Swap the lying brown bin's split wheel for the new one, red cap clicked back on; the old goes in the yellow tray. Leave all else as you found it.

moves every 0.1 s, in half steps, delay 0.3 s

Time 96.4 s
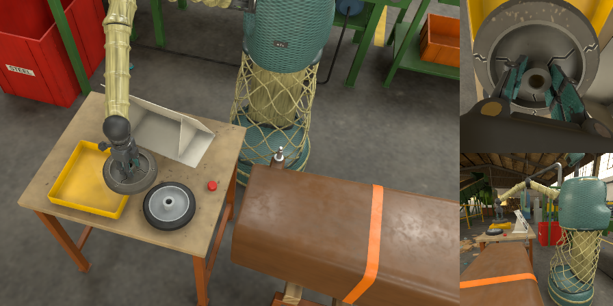C555 R412814456501600500533500595041e420695558

R406512522e474532512
R421524517
R449530511
R474532508
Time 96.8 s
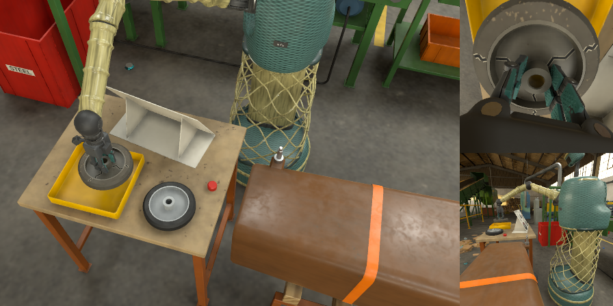C555 R389815461501600500538500592041e412701564

R493518503
hold
hold
hold
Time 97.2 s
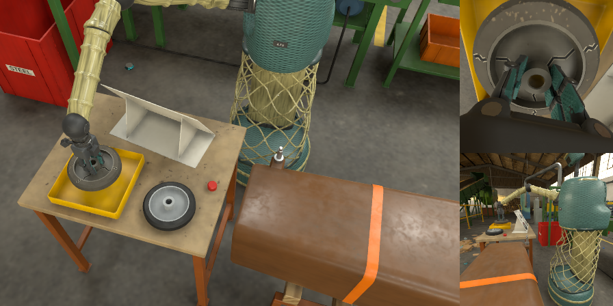C555 R378823463501600500538500592041e409708565

R503492499
hold
hold
R506492499
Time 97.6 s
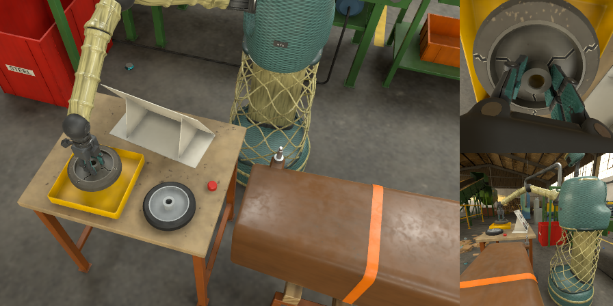C555 R378824463500600500538500592041e408709565

hold
hold
R502492501
hold
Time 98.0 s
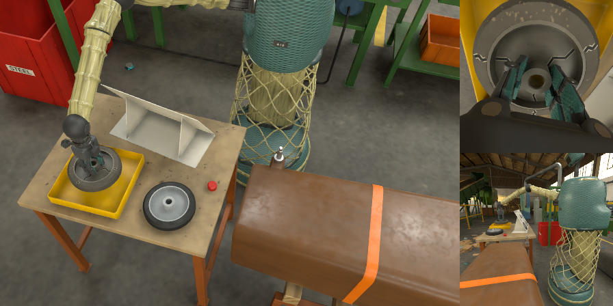C555 R379823463500600500538500592041e409709565

R503506502
R503530502
R502548501
R502554501e501530479
R502544501e504524479
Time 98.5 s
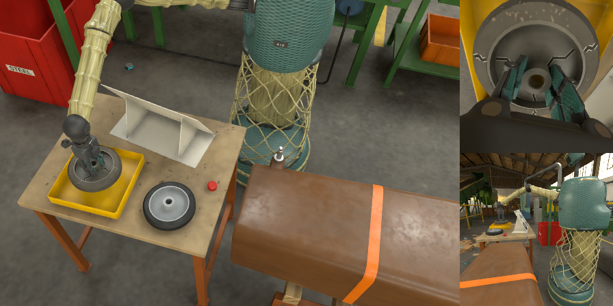C555 R379824463500600500538500592041e409709564

R503528502
R503512502
R502504501
R502502501500500500527
